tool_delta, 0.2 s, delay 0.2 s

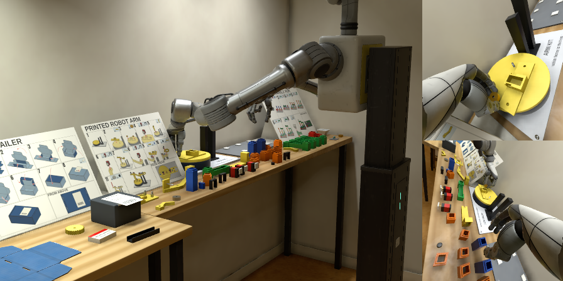R 228 413 2550, 0 100 0, -97 0 -22, 43, tips 14 21 134, 26 80 135, 7 80 135, -11 43 71. L -144 516 2325, -1 100 -1, 34 -1 -94, 20, tips 16 -34 134, 26 -69 135, 7 -70 135, -11 -45 62. Base. Camera 604, 0 20 98, 100 0 0

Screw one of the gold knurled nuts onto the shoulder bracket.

R500500500500500500501t500500500i500500500m500501500r500500500 L500500500500501456503t500502500i500500499m500499500r500500501 B500500500
